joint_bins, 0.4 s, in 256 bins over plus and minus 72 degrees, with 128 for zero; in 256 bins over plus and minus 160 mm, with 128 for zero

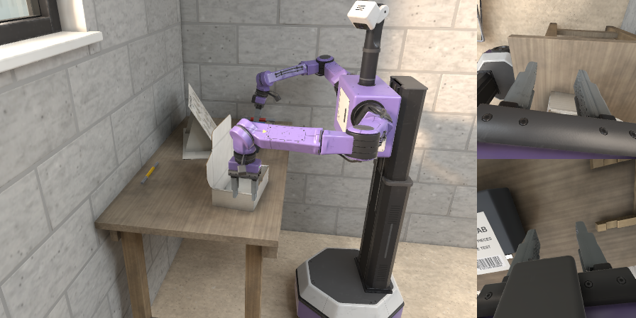R joints 138 78 36 109 -64 -86 60, 484 -414 117, 16 -3 -99, -13 -99 1, 52. L joints 117 73 63 87 -47 -109 -56, 506 469 161, -1 -1 -100, 97 -23 0, 52. Torso joints 717. Base. Camera 456 1559 801, 6 -90 -43, -100 -7 0

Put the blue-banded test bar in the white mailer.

127 129 125 95 144 116 97 140 128 128 128 128 128 128 128 141 128 128 128 128
